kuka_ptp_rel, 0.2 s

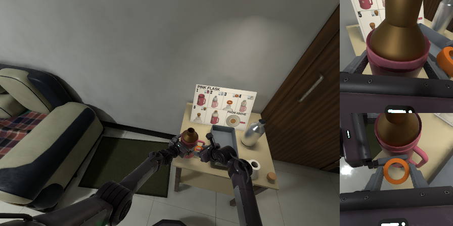R joints -4 -3 8 89 -38 -48 -8, 518 -141 177, 50 37 -78, 59 -80 0, 53. L joints 23 -9 -20 29 -21 16 -13, 599 -87 139, 70 -64 -31, -68 -74 0, 105. Torso joints 916. Base. Camera 135 3 905, 67 4 -74, 5 -100 0

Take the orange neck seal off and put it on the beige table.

R: PTP_REL {A1 2.72, A2 1.84, A3 -3.59, A4 -9.55, A5 6.49, A6 3.54, A7 -3.60}
R: GRIP(41.9)
L: PTP_REL {A1 0.08, A2 -0.02, A3 -0.01, A4 -0.13, A5 0.00, A6 0.04, A7 0.01}
L: GRIP(94.0)
